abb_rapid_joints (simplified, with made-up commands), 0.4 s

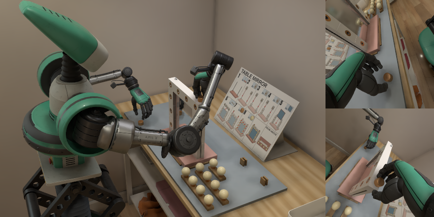R joints 73 17 -35 79 82 -101 -40, 523 -35 326, 0 1 -100, -1 100 1, 38, tips 15 22 124, 21 73 125, 4 77 126, -13 72 122, -28 74 110. L joints 1 55 6 98 89 -80 -69, 405 368 67, 0 1 -100, -34 94 0, 42, tips 15 -18 125, 21 -75 125, 4 -76 125, -13 -76 122, -27 -78 109. Torso joints 265. Base. Camera -149 -1183 1026, 35 80 -49, 91 -41 -2
T_ROB_R: MoveAbsJ [73.1,17.1,-35.4,79.0,81.6,-100.9,-40.3], v10, fine, tool0;
T_ROB_R: g_MoveTo 37.8;
T_ROB_R: Set_thumb [15.2,22.0,124.3];
T_ROB_R: Set_index [21.0,72.9,125.2];
T_ROB_R: Set_middle [4.3,76.7,126.3];
T_ROB_R: Set_ring [-12.7,72.2,121.5];
T_ROB_R: Set_little [-27.9,73.6,109.5];
T_ROB_L: MoveAbsJ [0.8,55.0,5.7,97.7,89.3,-79.6,-69.2], v10, fine, tool0;
T_ROB_L: g_MoveTo 42.1;
T_ROB_L: Set_thumb [14.7,-18.5,124.5];
T_ROB_L: Set_index [21.1,-75.5,125.2];
T_ROB_L: Set_middle [4.2,-75.7,125.4];
T_ROB_L: Set_ring [-12.8,-76.0,121.7];
T_ROB_L: Set_little [-27.5,-77.9,109.1];
Set_torso [264.9];
Set_base [0.0,0.0,0.0];

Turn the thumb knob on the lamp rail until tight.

T_ROB_R: MoveAbsJ [75.0,14.5,-36.5,74.8,79.9,-99.7,-41.2], v50, fine, tool0;
T_ROB_R: g_MoveTo 33.6;
T_ROB_R: Set_thumb [15.4,22.3,124.3];
T_ROB_R: Set_index [21.2,69.9,125.6];
T_ROB_R: Set_middle [3.9,71.3,125.4];
T_ROB_R: Set_ring [-12.6,71.9,121.4];
T_ROB_R: Set_little [-27.9,73.3,109.5];
T_ROB_L: MoveAbsJ [0.6,55.1,5.8,97.7,89.4,-79.6,-69.3], v10, fine, tool0;
T_ROB_L: g_MoveTo 41.9;
T_ROB_L: Set_thumb [14.8,-18.1,124.6];
T_ROB_L: Set_index [21.1,-75.5,125.0];
T_ROB_L: Set_middle [4.1,-74.8,124.7];
T_ROB_L: Set_ring [-12.8,-75.8,121.7];
T_ROB_L: Set_little [-27.5,-78.4,109.1];
Set_base [0.2,-0.3,-0.1];
